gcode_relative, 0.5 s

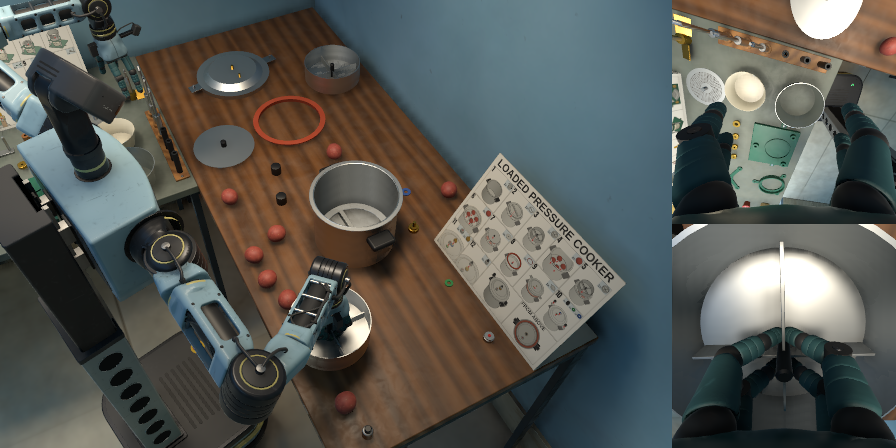R 305 -383 77, 0 0 -100, 97 -24 0, 0, tips 19 -6 129, 19 6 130, -19 6 130, -19 -6 130. L 290 443 301, 0 0 -100, 0 -100 0, 112, tips 19 66 131, 19 -66 131, -19 -66 131, -19 66 131. Base. Camera -108 -887 1282, 40 47 -78, 76 -65 0

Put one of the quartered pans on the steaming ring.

T1 G91 G1 X51.6 Y40.4 Z89.2 A0.0 B0.0 C0.0 S0.4
T2 G91 G1 X-0.1 Y0.1 Z0.0
